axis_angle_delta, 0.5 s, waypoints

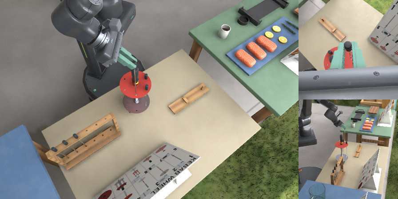R 406 -452 464, 65 18 -73, 26 -97 0, 13. Base. Camera 587 -812 1000, -13 43 -89, 93 36 3

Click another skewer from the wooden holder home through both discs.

position: 0.0 -0.2 -13.4; gripper: 0.0
base: 0.0 0.0 0.0
